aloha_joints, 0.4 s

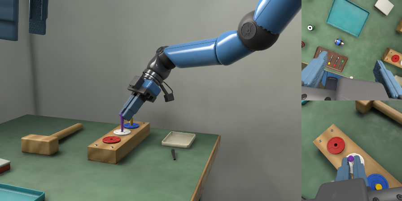R joints 37 29 52 44 -78 -90, 600 -419 946, 48 48 -73, 70 -71 0, 10. L joints -21 49 72 0 -112 27, 662 -11 1196, 15 -6 -99, 9 -99 7, 94. Torso joints 831. Camera 360 482 1196, 17 -96 -22, -98 -18 0
[-0.371, 0.856, 1.256, 0.000, -1.953, 0.470, 1.00, 0.645, 0.505, 0.909, 0.762, -1.358, -1.574, 0.11, 0.831]

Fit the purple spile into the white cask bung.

[-0.371, 0.855, 1.256, 0.000, -1.953, 0.470, 1.00, 0.646, 0.509, 0.884, 0.765, -1.342, -1.589, 0.00, 0.831]
